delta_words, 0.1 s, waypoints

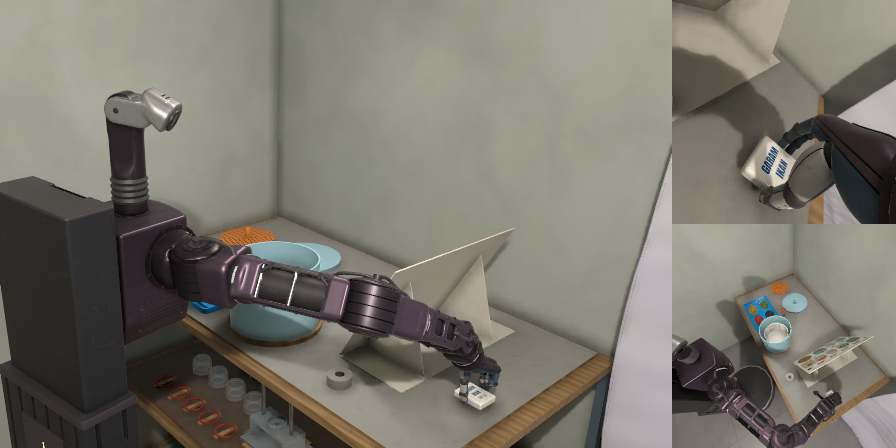R 315 802 1213, 4 100 3, 75 -5 66, 49, tips 13 9 105, 20 70 106, 6 70 105, -8 34 51, -18 33 46. Base. Camera 835, 1 34 94, 100 -4 0

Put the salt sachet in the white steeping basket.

R left 4 up 36 away 6 ccw 1 close 15t500511499i500495500m500493499r500500498l501501498 B500500500
